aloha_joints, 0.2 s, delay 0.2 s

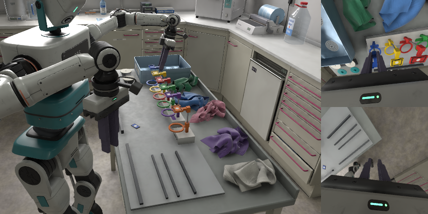R joints 115 66 -93 109 -74 106 62, 400 -331 253, 0 0 -100, -31 -95 0, 24. L joints 127 80 -124 84 -77 104 31, 360 522 165, -21 -10 -97, 45 -89 0, 15. Torso joints 403. Base. Camera 662 -929 738, -17 85 -49, 98 22 3
[2.215, 1.391, -2.173, 1.471, -1.349, 1.822, 0.534, 0.12, 2.004, 1.157, -1.622, 1.894, -1.292, 1.843, 1.084, 0.19, 0.403, 0.000, 0.000, 0.000]

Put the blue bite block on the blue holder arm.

[2.214, 1.392, -2.173, 1.471, -1.349, 1.820, 0.534, 0.24, 2.004, 1.157, -1.622, 1.894, -1.292, 1.843, 1.084, 0.19, 0.403, 0.000, 0.000, 0.000]
